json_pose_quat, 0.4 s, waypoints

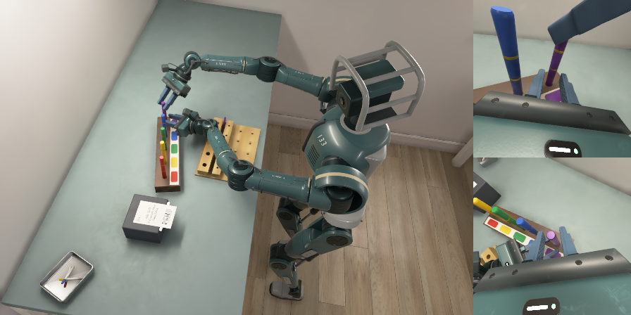R 730 -95 157, 41 58 -70, 81 -59 0, 30. L 712 -90 80, 92 -26 -29, -27 -96 0, 30. Base. Camera 291 889 1219, 7 -60 -80, -97 -22 7
{"right": {"position": [0.730, -0.095, 0.157], "rotation": [0.176, -0.822, -0.420, -0.342], "gripper": 0.030}, "left": {"position": [0.712, -0.090, 0.080], "rotation": [0.082, 0.796, -0.111, 0.589], "gripper": 0.030}, "base": [0.000, 0.000, 0.000]}

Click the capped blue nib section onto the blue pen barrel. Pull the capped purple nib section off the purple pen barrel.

{"right": {"position": [0.730, -0.094, 0.119], "rotation": [0.172, -0.823, -0.421, -0.341], "gripper": 0.029}, "left": {"position": [0.732, -0.096, 0.072]}}
